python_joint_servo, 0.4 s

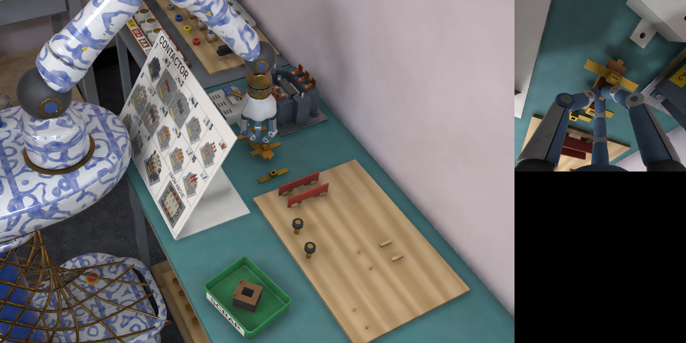R joints 1 40 -14 101 14 39 -24, 532 -94 896, 2 -1 -100, 100 3 2, 2, tips 0 -7 146, 9 4 147, -9 5 146. Torso joints 576. Base. Camera -57 -1099 2006, 35 59 -73, 88 -47 4
arm.servo_j([0.010, 0.698, -0.242, 1.770, 0.243, 0.677, -0.416])
arm.gripper.move(0.002)
arm.move_thumb(0.000, -0.007, 0.146)
arm.move_index(0.009, 0.004, 0.147)
arm.move_middle(-0.009, 0.005, 0.146)
torso.move(0.576)
base.move(0.000, 0.000, 0.000)

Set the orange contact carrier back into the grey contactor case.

arm.servo_j([-0.017, 0.555, -0.274, 1.770, 0.201, 0.794, -0.383])
arm.gripper.move(0.000)
arm.move_thumb(0.000, 0.003, 0.140)
arm.move_index(-0.007, -0.004, 0.136)
arm.move_middle(0.007, -0.004, 0.136)
